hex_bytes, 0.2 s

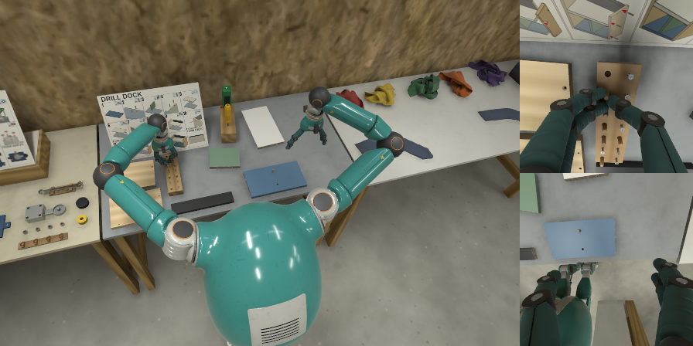R 250 982 864, -1 100 -1, 96 1 28, 126, tips 0 -75 146, 12 74 147, -12 74 147. L -333 1187 904, 0 100 -1, 96 0 28, 0, tips 0 9 145, 12 -9 147, -12 -4 145. Base. Camera 1235, 5 81 58, 100 -7 0

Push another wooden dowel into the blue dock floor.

800800800800800800000800800800800800800800800800800800800800800800FFF800800800800800800800800800800800800
